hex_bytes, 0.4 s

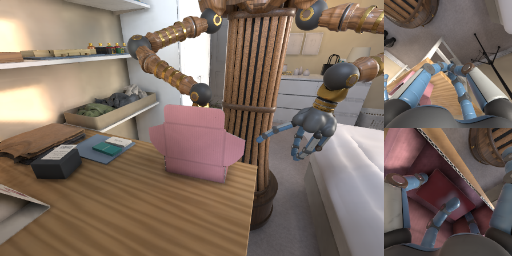R 32 444 638, 0 100 0, 95 0 -31, 144, tips 0 -77 180, 140 0 161, 0 87 180, 20 0 143. L 379 365 549, -20 98 5, 95 20 -23, 131, tips 0 10 179, 13 0 181, 0 -140 160, -13 0 181. Base. Camera 1235, 0 42 91, 100 1 0

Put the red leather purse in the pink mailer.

8037FF85680080080056E800800800800800800800800800800800800800800800800800800555800800800800800800800800800800800800800800800
